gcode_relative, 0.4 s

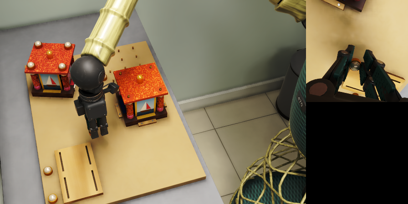R 774 -61 89, 0 1 -100, -30 96 1, 23. Camera 691 693 1077, -7 -64 -76, -99 11 0

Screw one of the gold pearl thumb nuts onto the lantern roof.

G91 G1 X-45.9 Y-22.8 Z69.0 A0.2 B-0.3 C7.2 S17.5
